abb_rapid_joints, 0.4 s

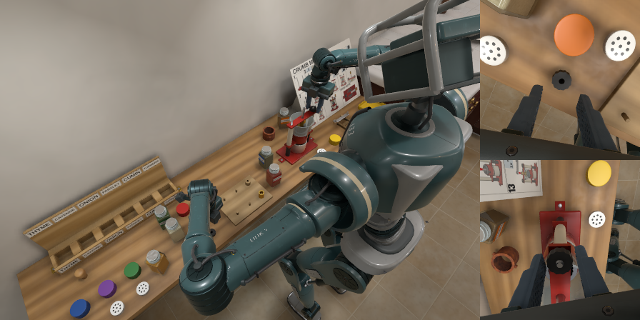R joints 87 50 -82 116 -90 96 144, 406 -188 203, 1 0 -100, -98 -21 -1, 35. L joints 86 88 -109 119 -102 71 49, 325 404 69, 0 1 -100, 27 -96 -1, 41. Torso joints 413. Base. Camera -94 574 905, 52 -39 -76, -64 -77 -4
T_ROB_R: MoveAbsJ [86.9,49.7,-81.9,115.8,-89.5,95.8,143.5], vmax, fine, tool0;
T_ROB_R: g_MoveTo 35.1;
T_ROB_L: MoveAbsJ [86.4,88.3,-108.8,119.0,-101.6,71.0,48.6], vmax, fine, tool0;
T_ROB_L: g_MoveTo 41.1;
Set_torso [413.1];
Set_base [0.0,0.0,0.0];

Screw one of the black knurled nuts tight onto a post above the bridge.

T_ROB_R: MoveAbsJ [86.2,49.6,-81.0,115.6,-89.6,96.2,108.1], vmax, fine, tool0;
Set_base [0.0,0.2,0.0];
